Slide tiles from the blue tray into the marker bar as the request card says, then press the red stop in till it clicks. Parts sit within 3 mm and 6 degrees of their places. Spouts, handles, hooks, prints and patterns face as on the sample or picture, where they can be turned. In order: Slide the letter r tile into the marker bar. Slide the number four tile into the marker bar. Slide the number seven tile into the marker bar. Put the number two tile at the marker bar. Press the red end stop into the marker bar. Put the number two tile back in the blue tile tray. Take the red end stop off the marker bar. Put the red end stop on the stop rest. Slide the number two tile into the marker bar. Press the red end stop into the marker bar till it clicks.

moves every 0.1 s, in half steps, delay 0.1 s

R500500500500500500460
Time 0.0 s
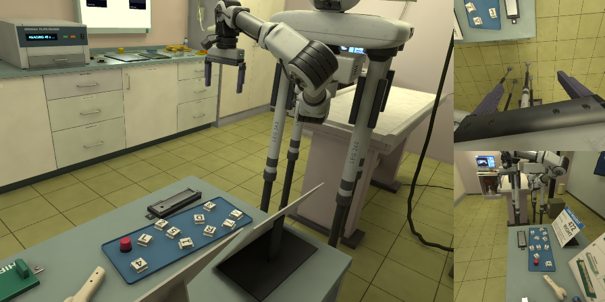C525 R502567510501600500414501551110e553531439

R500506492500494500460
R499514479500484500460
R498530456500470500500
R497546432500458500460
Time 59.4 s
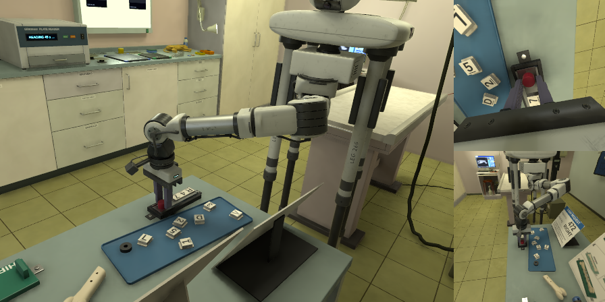C525 R466637443503600504423500564028e552559429

R500506498500500500472
hold
hold
R500506500
hold
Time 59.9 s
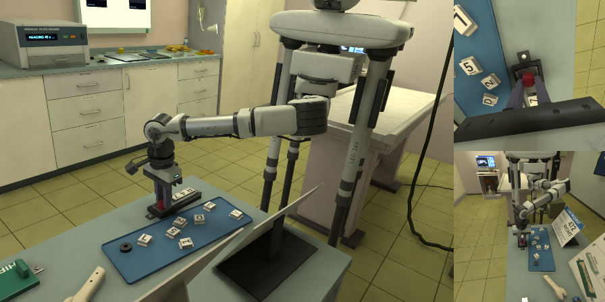C525 R466637443504600504424500564022e552559429

hold
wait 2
R500508500497500503500
R500510500494500507500
R500510500492500508500
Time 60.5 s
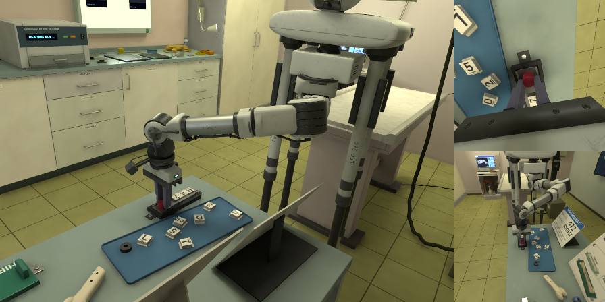C525 R466637443502600503423500564020e552559428

R500510500490500508500
R500508500490500510500
R502508500490500510500
R502508500490500508500
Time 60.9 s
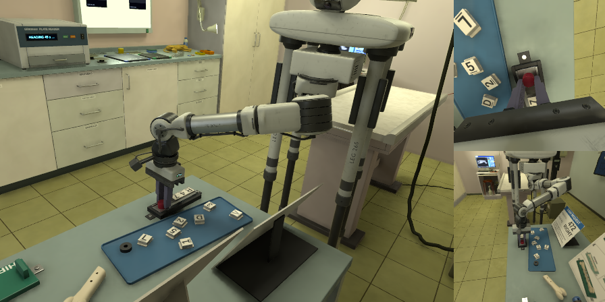C525 R466637443496600496423499564020e555556428

R502506500492500506500
R500506500495500503500
hold
hold
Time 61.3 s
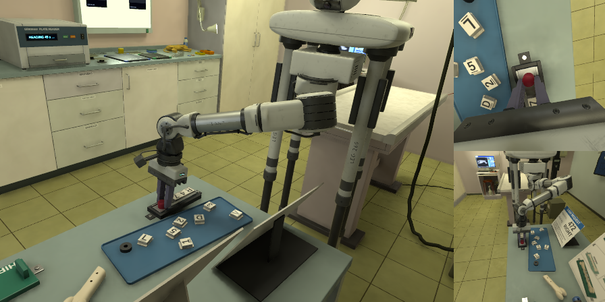C525 R466637443492599491423499564020e556555428

R502508500495500503500
R502510500492500506500
R502510500490500508500
R502510500488500507500
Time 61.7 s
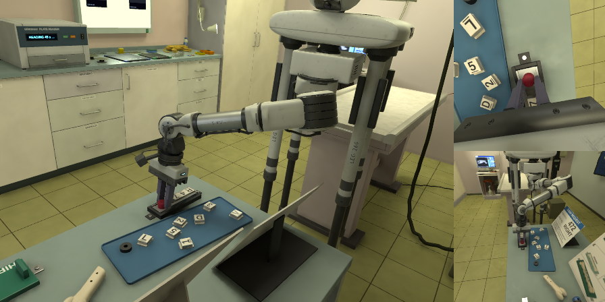C525 R466637443489599488423499564020e557554428

R502510500488500507500
R502510500490500508500
R502512500
hold
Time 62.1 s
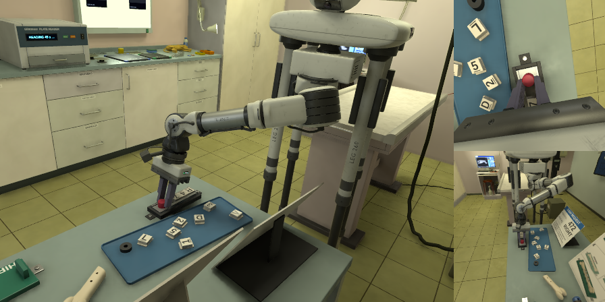C525 R466637443484597481423500564021e557552429

hold
R502506500500500500510
R502502499500500500509
R502500499
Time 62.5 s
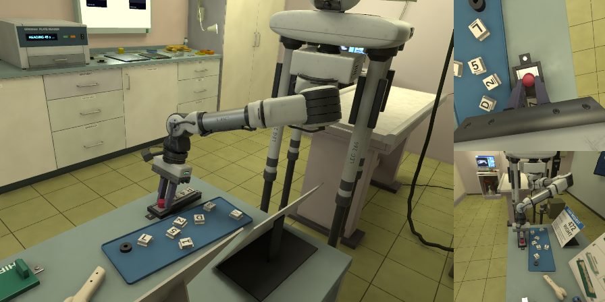C525 R466637443483596480423500564021e558552429

hold
R501502502
hold
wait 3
R499500498510500490500
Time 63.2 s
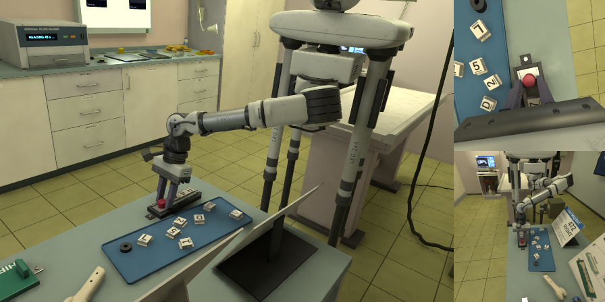C525 R466637443483596480423500564030e558552429

R495498495521500480500
R494498492528500476500
R495502497530500478500
R499502498520500484500
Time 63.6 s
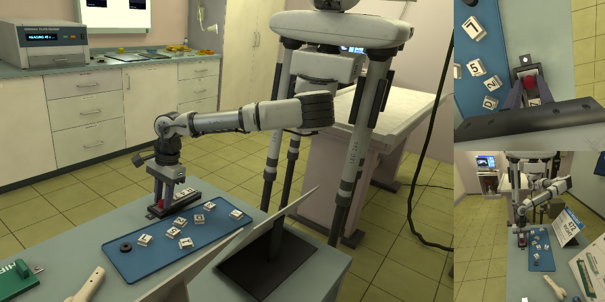C525 R465637442497600496423500564030e554556429

hold
hold
hold
R500500500500500500481
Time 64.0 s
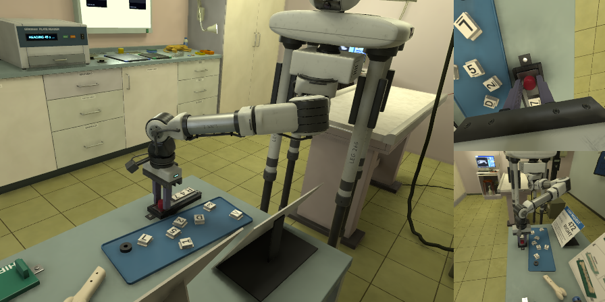C525 R465637442500600500423500564030e552558429

hold
R500500500
hold
hold
hold
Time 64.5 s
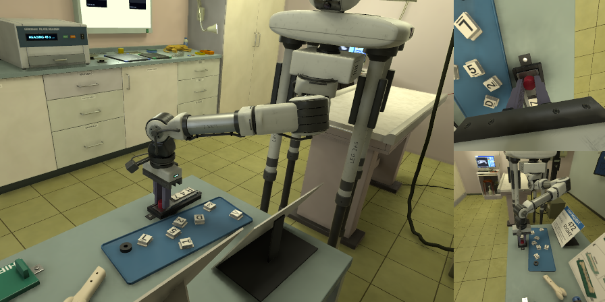C525 R465637442500600500423500564022e552558429

hold
R500494500
R500490500
R500490500
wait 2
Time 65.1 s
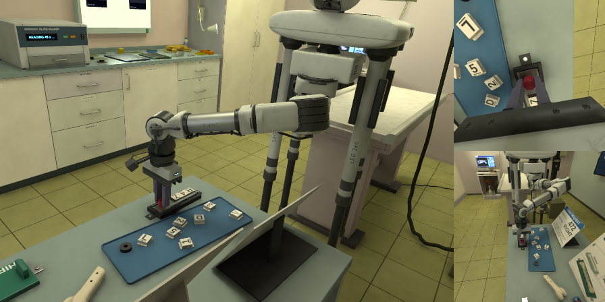C525 R465635442500600500423500564022e552557429

hold
R500486500500502502500
R499470496
R492456473500504500500
R482454446500504498500
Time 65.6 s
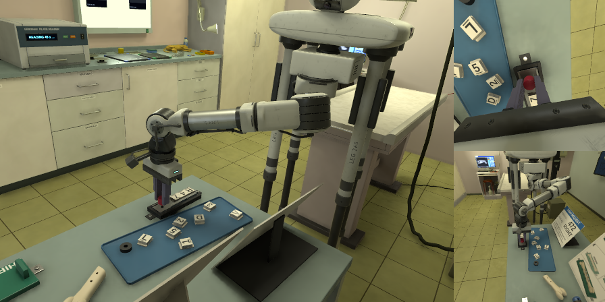C525 R465633442499600500424500565022e553556429

R469464421500506500500
R465478404
R463492395500504500500
R461500394500504500500
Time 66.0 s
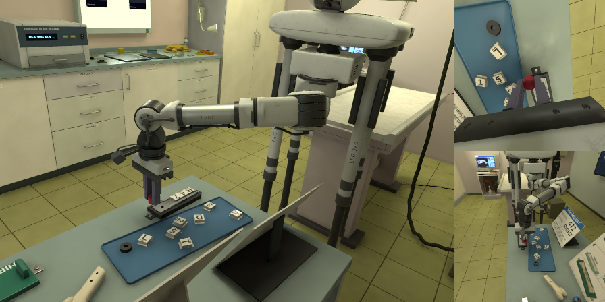C525 R460625428500600500426500567022e550556430

R460508398500506500500
R463514403498506501500
R469522419498506501500
R477530439498506501500
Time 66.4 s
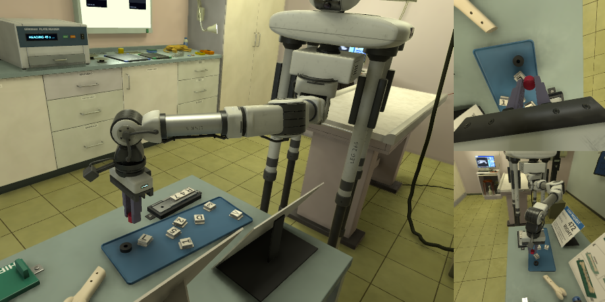C525 R452627405500600501429499570022e536564434

R486532464
R494528482
R499518496
hold
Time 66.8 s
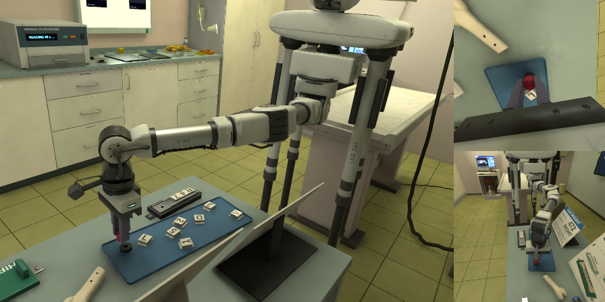C525 R449632399500600500430500572022e532568436

R500500500500502500500
hold
R500500500500500500500
R501502502
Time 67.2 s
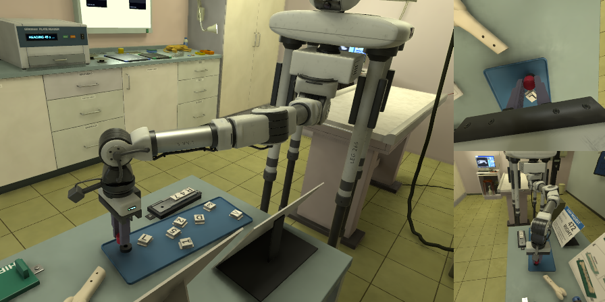C525 R449633399500600500431500572022e532568436

R508508508
R510512510
R506512508
R501512502
